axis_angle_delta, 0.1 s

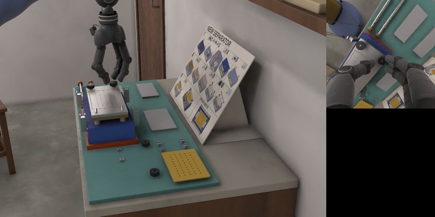R 649 119 148, -1 0 -100, 80 60 -1, 23, tips 0 -24 176, 15 21 177, -15 22 178. Base. Camera 577 -1286 650, 15 90 -41, 98 -18 -2

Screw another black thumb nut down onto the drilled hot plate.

position: 0.4 -1.4 1.0; rotation: 0.00 0.00 1.00 11.0; gripper: 2.7; thumb: 0.0 -0.2 0.0; index: 0.0 0.2 0.0; middle: 0.0 0.2 0.0
base: 0.0 0.0 0.0
